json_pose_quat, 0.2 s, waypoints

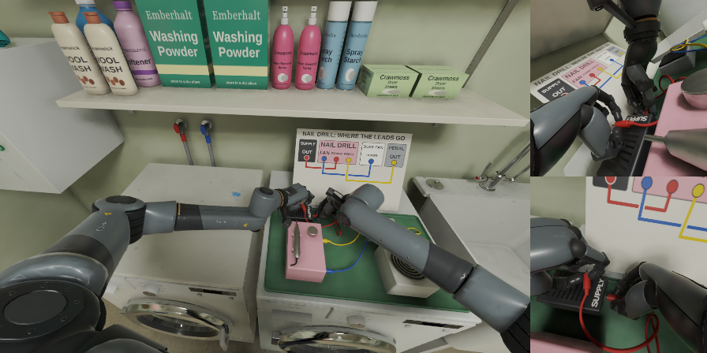R 622 -23 29, -24 42 -87, 97 4 -25, 0, tips 19 42 123, 25 64 124, 6 44 75, -13 41 67. L 639 42 55, 36 -23 -90, -74 51 -43, 0, tips 15 -33 107, 25 -54 109, 6 -45 63, -14 -43 56. Base. Camera 126 24 629, 71 24 -66, 31 -95 0
{"right": {"position": [0.622, -0.023, 0.029], "rotation": [0.244, -0.690, -0.679, -0.064], "gripper": 0.000, "thumb": [0.019, 0.042, 0.123], "index": [0.025, 0.064, 0.124], "middle": [0.006, 0.044, 0.075], "ring": [-0.013, 0.041, 0.067]}, "left": {"position": [0.639, 0.042, 0.055], "rotation": [0.109, -0.454, 0.863, -0.192], "gripper": 0.000, "thumb": [0.015, -0.033, 0.107], "index": [0.025, -0.054, 0.109], "middle": [0.006, -0.045, 0.063], "ring": [-0.014, -0.043, 0.056]}, "base": [0.000, 0.000, 0.000]}

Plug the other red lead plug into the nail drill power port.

{"right": {"position": [0.621, -0.014, 0.027], "rotation": [0.248, -0.680, -0.687, -0.063], "thumb": [0.025, 0.057, 0.117], "index": [0.024, 0.050, 0.119], "middle": [0.006, 0.044, 0.074], "ring": [-0.013, 0.040, 0.066]}, "left": {"position": [0.641, 0.041, 0.046], "rotation": [0.109, -0.453, 0.862, -0.201], "thumb": [0.018, -0.039, 0.105], "index": [0.024, -0.047, 0.105], "ring": [-0.013, -0.043, 0.056]}}
